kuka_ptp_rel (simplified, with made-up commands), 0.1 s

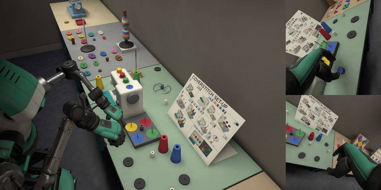R joints 128 55 -59 96 80 -105 37, 559 -260 327, 1 0 -100, 100 0 1, 29, tips 15 16 124, 15 77 125, 7 43 74, -10 40 66, -21 39 60. L joints 116 48 -89 114 72 -65 42, 567 64 66, 0 1 -100, -87 49 1, 43, tips 15 -18 125, 24 -76 125, 6 -75 125, -10 -41 66, -21 -39 60. Torso joints 88. Base. Camera 587 -825 1008, 12 77 -63, 99 -15 0

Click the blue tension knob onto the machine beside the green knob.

R: PTP_REL {A1 -0.01, A2 0.05, A3 0.02, A4 0.02, A5 0.02, A6 0.01, A7 -0.02}
R: GRIP(29.4)
L: PTP_REL {A1 -1.05, A2 0.51, A3 -0.48, A4 0.70, A5 -1.42, A6 0.71, A7 0.52}
L: GRIP(42.1)
